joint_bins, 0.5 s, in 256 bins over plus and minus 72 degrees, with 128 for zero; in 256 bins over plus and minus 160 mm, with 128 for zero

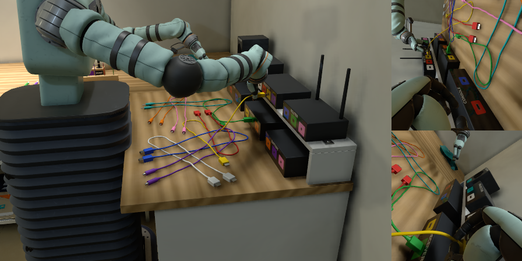R joints 63 41 -57 77 109 -52 -35, 581 -64 118, 19 15 -97, 20 96 19, 0, tips 14 32 90, 16 45 91, 5 38 53. L joints 15 57 -7 104 95 -61 -62, 508 330 120, 60 10 -79, -17 99 0, 7, tips 14 -25 90, 15 -54 91, 5 -36 63. Torso joints 262. Base. Camera 233 -1137 531, 13 90 -43, 99 -15 -2

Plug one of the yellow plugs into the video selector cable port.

127 126 130 125 130 129 124 1 128 128 128 128 128 128 128 128 128 128 128 128 128 128 128 128 24 128 128 128 128 128 128 128 128 128 128 128 128 128
